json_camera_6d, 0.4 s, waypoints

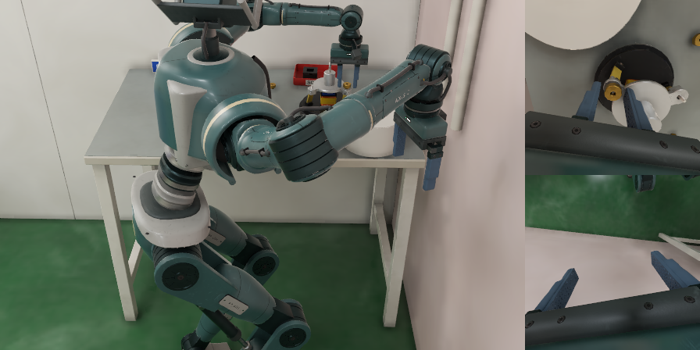R 287 -17 1171, 2 82 57, -29 -54 79, 110. L 261 -283 1889, 2 82 58, -99 -7 12, 36. Base. Camera 977, -2 -82 -57
{"right": {"position": [0.287, -0.017, 1.171], "rotation": [-0.957, 0.181, -0.226, -0.289, -0.543, 0.788], "gripper": 0.110}, "left": {"position": [0.261, -0.283, 1.889], "rotation": [-0.136, 0.576, -0.806, -0.991, -0.066, 0.120], "gripper": 0.036}, "base": [0.000, 0.000, 0.000]}

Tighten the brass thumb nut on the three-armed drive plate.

{"right": {"position": [0.287, -0.017, 1.171], "rotation": [-0.957, 0.181, -0.226, -0.289, -0.543, 0.789], "gripper": 0.110}, "left": {"position": [0.261, -0.282, 1.889], "rotation": [0.285, 0.551, -0.784, -0.958, 0.175, -0.225], "gripper": 0.015}, "base": [0.000, 0.000, 0.001]}
